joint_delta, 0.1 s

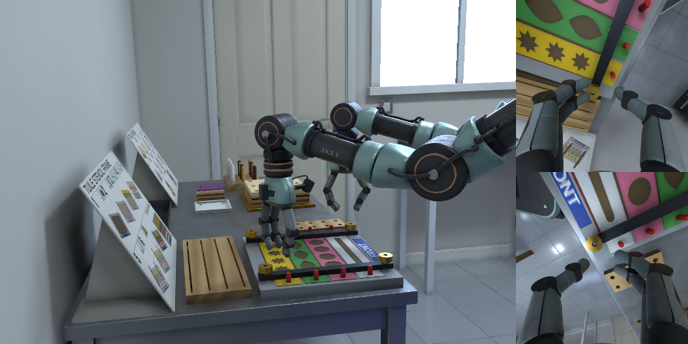R joints 44 -11 60 -8 -104 -11, 626 -140 100, 0 0 -100, 96 29 0, 35, tips 0 -27 145, 12 26 146, -12 25 146. L joints 46 -4 58 -3 -104 -31, 638 207 100, 0 0 -100, -84 55 0, 35, tips 0 26 146, 12 -26 147, -12 -25 147. Torso joints 800. Base. Camera 170 1059 450, 51 -84 -20, -86 -51 -3

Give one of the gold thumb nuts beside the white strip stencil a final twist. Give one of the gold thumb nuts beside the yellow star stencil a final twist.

R506506491505510259499t500500500i500500500m500500500 L482493532494485747500t500500500i500500500m500500501 B500500500
